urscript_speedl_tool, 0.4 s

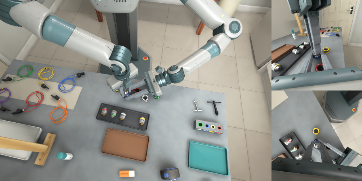R -59 655 314, 0 100 1, 79 -1 62, 29. L -52 687 316, -91 33 -25, -27 0 96, 34. Camera 703, -1 90 44, 100 1 0

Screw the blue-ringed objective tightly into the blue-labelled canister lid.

speedl(in_tool([0.001, -0.001, -0.001, 0.00, 0.02, -2.01]), a=5) # right
rq_move(197) # right
speedl(in_tool([0.000, 0.000, 0.000, 0.00, 0.00, 0.00]), a=5) # left
rq_move(195) # left
